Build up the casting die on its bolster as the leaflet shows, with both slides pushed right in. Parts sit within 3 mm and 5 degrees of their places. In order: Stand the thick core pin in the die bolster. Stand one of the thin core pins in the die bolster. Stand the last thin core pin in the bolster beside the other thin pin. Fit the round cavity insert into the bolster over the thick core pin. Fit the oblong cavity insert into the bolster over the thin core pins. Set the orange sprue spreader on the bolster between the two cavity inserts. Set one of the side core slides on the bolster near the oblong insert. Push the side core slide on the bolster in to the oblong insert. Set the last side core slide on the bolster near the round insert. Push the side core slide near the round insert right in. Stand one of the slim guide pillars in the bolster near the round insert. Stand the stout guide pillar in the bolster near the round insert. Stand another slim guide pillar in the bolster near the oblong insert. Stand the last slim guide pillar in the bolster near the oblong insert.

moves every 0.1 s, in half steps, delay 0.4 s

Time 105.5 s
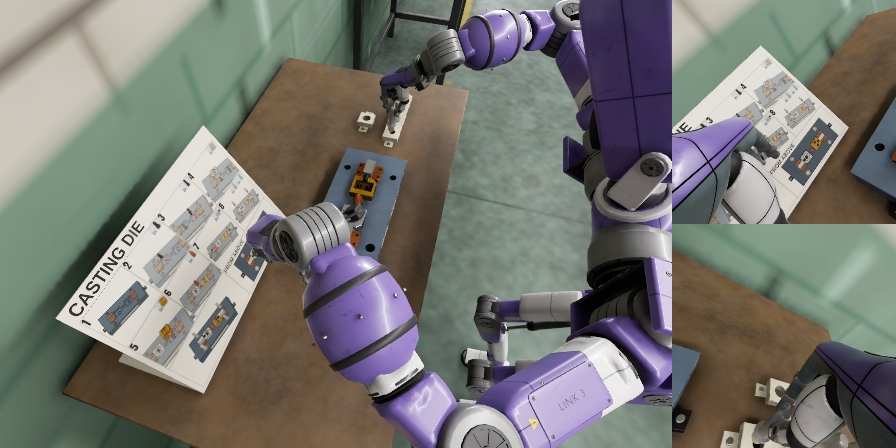C556 R531671455500600500420500560004t515532624i516558626m507544567r490541559e623621465 L476651334500600499574500433071t515512623i515395624m506456574r490460566e534625259

R441484411499490502500
R445486411499490502500m500501499r500501499
R449490412500490500500
R451490410500490500500e431484452
R453492407499488502500e434480447
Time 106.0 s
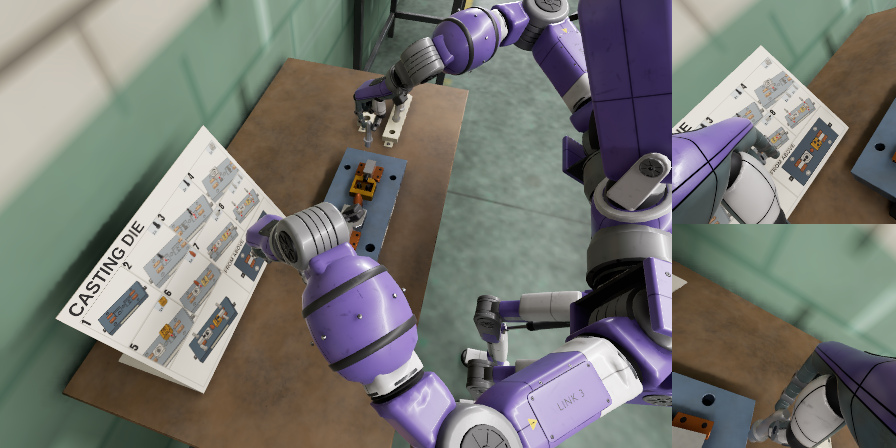C556 R514666433500600500415500552004t515533624i517558626m507544564r490542557e602613457 L475651334500600499574500433071t515512623i515395624m506456574r490460566e534625259

R455494405499488502500
R458496404500490500500
R460498403500490500500
R464500404499490502500t503513495e448494437
R466502402499490502500e450494431
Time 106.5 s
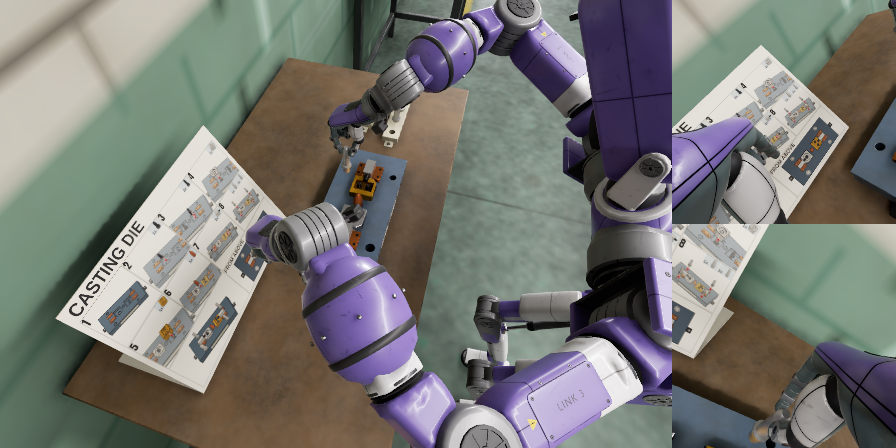C556 R501664408500600500410500543004t515533624i517558626m507545563r490543556e583609444 L475651334500600499574500433071t515512623i515395624m506456574r490460566e534625259

R468506403499490502500e453502432
R472514412500490500500e459510436
R483524439
R491528466499496502500
R496520486
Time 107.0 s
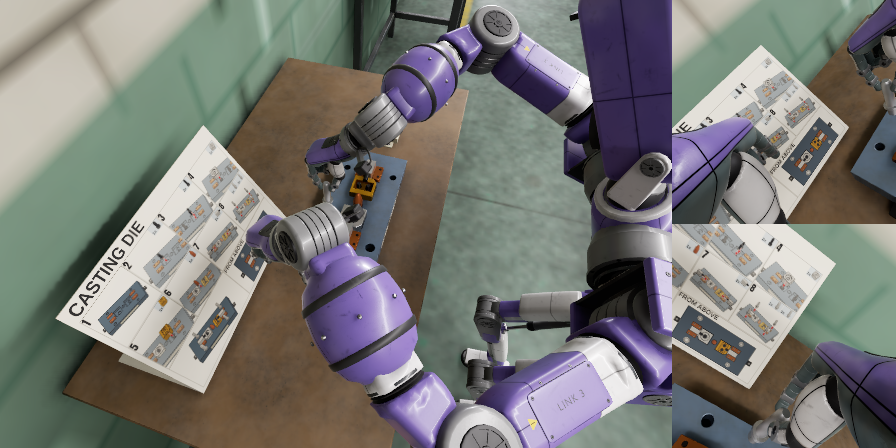C556 R491664381500600500406500534004t516533624i517558626m507545563r490543556e568609426 L475651334500600499574500433071t515512623i515395624m506456574r490460566e534625259

hold
hold
hold
hold
R500504500503500503500
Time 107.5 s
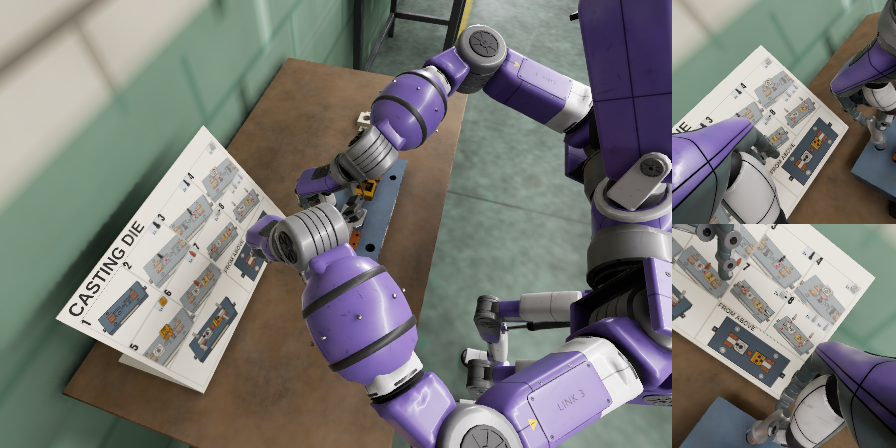C556 R488670372500600500405500531004t516533624i517558626m507545563r490543556e563612419 L475651334500600499574500433071t515512623i515395624m506456574r490460566e534625259

R500506500505500506500
R500508500503500505500
R499508502501500502500
R499510502502500501500t503513496i501486494
R500512500
